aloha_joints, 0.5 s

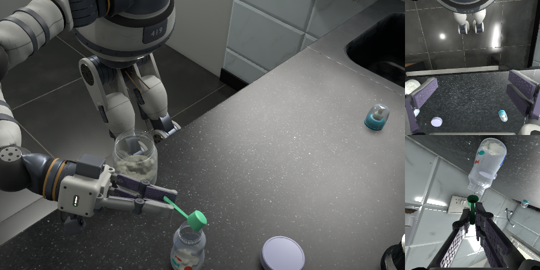R joints 118 74 77 61 -2 -48 -112, 589 -446 141, 81 57 -13, -57 72 -40, 9. L joints 163 10 94 78 -40 -109 75, 279 3 291, 0 0 -100, 7 100 0, 120. Torso joints 390. Camera 848 -703 655, -44 56 -70, 73 68 9
[2.840, 0.175, 1.636, 1.364, -0.693, -1.905, 1.312, 1.00, 2.060, 1.283, 1.344, 1.070, -0.037, -0.833, -1.954, 0.08, 0.390]

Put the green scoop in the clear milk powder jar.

[2.843, 0.174, 1.637, 1.361, -0.692, -1.908, 1.312, 1.00, 2.504, 1.222, 1.191, 1.117, -0.716, -1.180, -1.455, 0.00, 0.389]
